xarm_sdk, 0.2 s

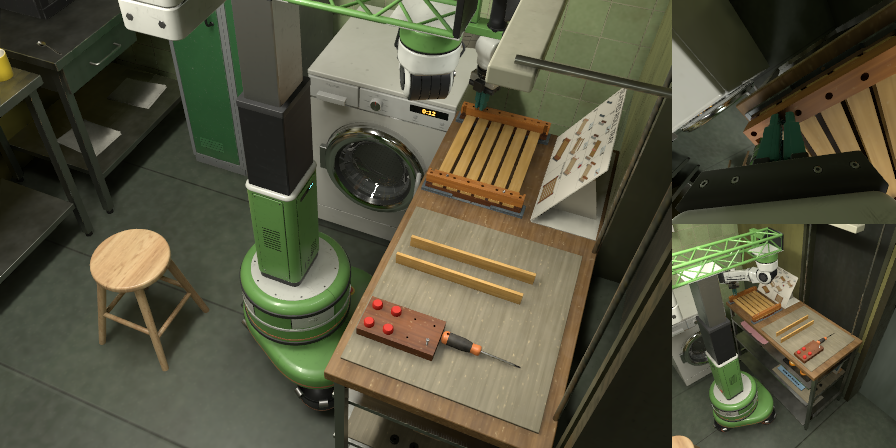R 379 570 939, 0 0 -100, 93 -36 0, 8. Base. Camera 673 -1287 2311, -28 62 -73, 91 40 -1
arm.set_servo_cartesian([379.0, 570.3, 939.4, -179.9, 0.0, 68.7])
arm.set_gripper_position(71)
base.move(0.0, 0.0, 0.0)

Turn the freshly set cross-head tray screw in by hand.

arm.set_servo_cartesian([379.3, 569.8, 939.8, -179.9, 0.0, 68.7])
arm.set_gripper_position(207)
base.move(0.0, -0.1, 0.0)
